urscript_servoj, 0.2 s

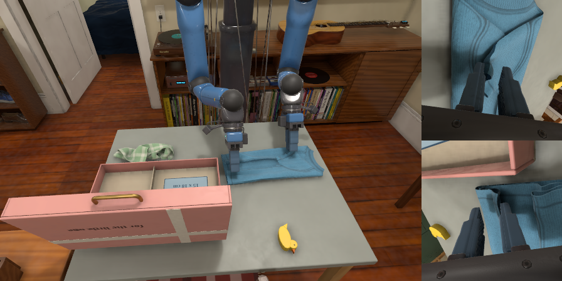R joints -20 4 111 -11 -83 -71, 548 -91 41, 56 0 -83, -83 1 -56, 24. L joints -18 -9 126 -10 -84 -74, 473 129 46, 57 0 -82, 82 0 57, 22. Torso joints 600. Base. Camera 1083 -191 662, -74 3 -68, 6 100 -2
servoj([-0.3488, 0.0657, 1.9424, -0.1942, -1.4414, -1.2446]) # right
rq_move(189) # right
servoj([-0.3143, -0.1561, 2.1941, -0.1762, -1.4612, -1.2866]) # left
rq_move(197) # left
set_torso([0.600])
set_base([0.000, 0.000, 0.0000])

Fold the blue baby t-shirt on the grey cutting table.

servoj([-0.3441, 0.0964, 1.9476, -0.1736, -1.5405, -1.2587]) # right
servoj([-0.3039, -0.1204, 2.2037, -0.1494, -1.5680, -1.3022]) # left
rq_move(188) # left
